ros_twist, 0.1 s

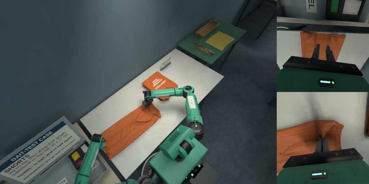R 593 -274 843, -1 0 -100, -14 -99 0, 3. L 551 315 944, 10 1 -99, 99 -11 10, 22. Base. Camera 49 278 2240, 44 -35 -82, -67 -74 -4

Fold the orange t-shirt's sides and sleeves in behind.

right_twist: {linear: {x: 0.048, y: -0.002, z: 0.015}, angular: {x: 0.25, y: -0.04, z: 0.09}}
right_gripper: {position: 0.000}
left_twist: {linear: {x: 0.000, y: 0.000, z: 0.000}, angular: {x: 0.00, y: 0.00, z: 0.00}}
left_gripper: {position: 0.022}
cmd_vel: {linear: {x: 0.000, y: 0.000}, angular: {z: 0.00}}
